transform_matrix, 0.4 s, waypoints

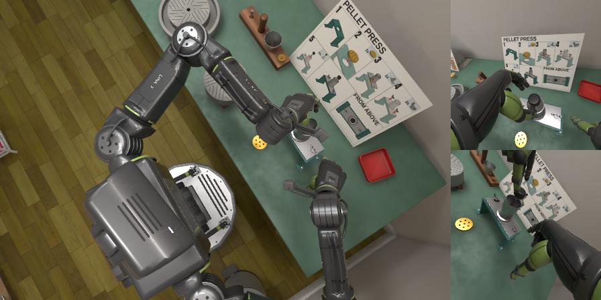R 476 -122 204, 1 1 -100, 86 51 2, 71, tips 15 -12 123, 15 104 124, 6 44 74, -10 40 66, -22 39 60. L 526 26 268, 25 -34 -91, -80 -60 0, 54, tips 15 -12 124, 24 -81 125, 6 -82 125, -10 -40 66, -22 -39 60. Base. Camera 212 -32 1106, 7 12 -99, 86 -52 0
right matrix: -0.509 0.860 0.014 0.476 0.861 0.509 0.007 -0.122 -0.001 0.015 -1.000 0.204; gripper: 0.071; thumb: 0.015 -0.012 0.123; index: 0.015 0.104 0.124; middle: 0.006 0.044 0.074; ring: -0.010 0.040 0.066; little: -0.022 0.039 0.060
left matrix: 0.539 -0.803 0.252 0.526 -0.728 -0.595 -0.339 0.026 0.423 -0.001 -0.906 0.268; gripper: 0.054; thumb: 0.015 -0.012 0.124; index: 0.024 -0.081 0.125; middle: 0.006 -0.082 0.125; ring: -0.010 -0.040 0.066; little: -0.022 -0.039 0.060
base: 0.000 0.000 0.000

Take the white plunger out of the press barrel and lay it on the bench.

right matrix: -0.509 0.860 0.014 0.476 0.860 0.509 0.007 -0.122 -0.001 0.016 -1.000 0.204; index: 0.015 0.106 0.124; little: -0.021 0.039 0.059
left matrix: 0.539 -0.803 0.254 0.532 -0.728 -0.596 -0.340 0.016 0.424 -0.002 -0.906 0.243; index: 0.023 -0.081 0.125; little: -0.021 -0.039 0.060
